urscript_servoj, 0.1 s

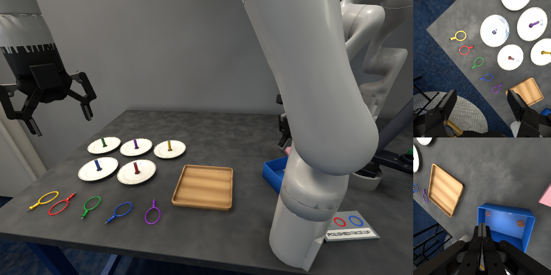R joints 86 25 9 119 5 12 73, 181 144 130, 17 38 -91, -36 -84 -41, 0. L joints -15 29 22 82 -11 72 -142, 493 568 248, 0 0 -100, 0 -100 0, 85. Camera 21 623 418, 60 -62 -51, -73 -69 -2
servoj([1.5017, 0.4421, 0.1651, 2.0773, 0.0870, 0.2133, 1.2821]) # right
rq_move(255) # right
servoj([-0.2676, 0.4980, 0.3827, 1.4225, -0.1891, 1.2583, -2.4743]) # left
rq_move(0) # left

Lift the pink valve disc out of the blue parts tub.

servoj([1.6397, 0.4883, 0.2680, 2.1171, 0.0859, 0.1076, 1.1809]) # right
servoj([-0.2670, 0.4971, 0.3829, 1.4236, -0.1885, 1.2570, -2.4748]) # left
